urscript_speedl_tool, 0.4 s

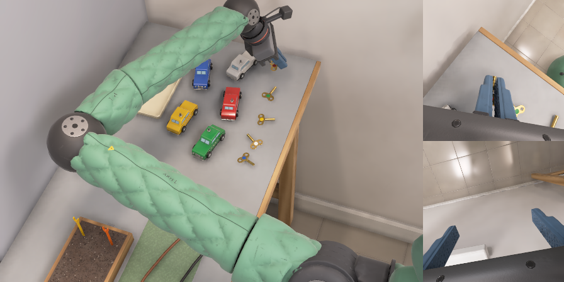R 479 1097 937, 0 100 0, -93 0 36, 110. L 93 1265 1147, 47 88 6, 7 3 -100, 5. Camera 2146, -5 81 58, 100 7 0

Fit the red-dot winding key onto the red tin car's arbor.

speedl(in_tool([0.000, 0.000, 0.000, 0.00, 0.00, 0.00]), a=5) # right
rq_move(0) # right
speedl(in_tool([-0.023, 0.046, -0.094, 0.00, -0.72, 0.11]), a=5) # left
rq_move(255) # left
